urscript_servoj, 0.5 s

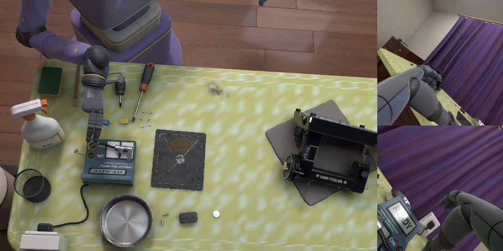R joints 1 25 0 130 -42 -73 43, 467 -454 155, 37 -63 -69, 62 -38 68, 83, tips 17 -11 104, 26 92 107, 7 92 107. L joints -4 54 -20 120 31 14 89, 439 205 163, 26 -96 -4, -94 -25 -22, 83, tips 17 11 104, 26 -92 107, 7 -92 107. Torso joints 276. Camera 884 -592 1302, -20 28 -94, 68 73 7
servoj([0.0177, 0.4435, -0.0041, 2.2647, -0.7404, -1.2722, 0.7554]) # right
rq_move(0) # right
set_thumb([0.017, -0.011, 0.104]) # right
set_index([0.026, 0.092, 0.107]) # right
set_middle([0.007, 0.092, 0.107]) # right
servoj([-0.0785, 0.9477, -0.3514, 2.0966, 0.5333, 0.2448, 1.5596]) # left
rq_move(0) # left
set_thumb([0.017, 0.011, 0.104]) # left
set_index([0.026, -0.092, 0.107]) # left
set_middle([0.007, -0.092, 0.107]) # left
set_torso([0.276])

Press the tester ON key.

halt
